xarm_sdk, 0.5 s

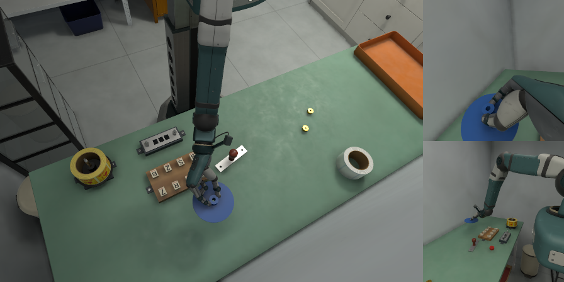R 701 -292 142, 76 22 -62, 28 -96 0, 12, tips 15 26 124, 16 61 126, 7 45 63. Camera 857 -433 890, -39 26 -88, 42 90 8
arm.set_servo_cartesian([701.2, -292.2, 141.6, -179.6, -52.0, 15.8])
arm.set_gripper_position(105)
arm.move_thumb(15.3, 26.1, 124.3)
arm.move_index(15.9, 61.2, 125.5)
arm.move_middle(6.9, 44.8, 62.6)

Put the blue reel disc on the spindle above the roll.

arm.set_servo_cartesian([612.5, -388.4, 149.6, -179.7, -52.0, 5.3])
arm.set_gripper_position(0)
arm.move_thumb(16.8, 42.8, 120.2)
arm.move_index(17.8, 46.0, 120.2)
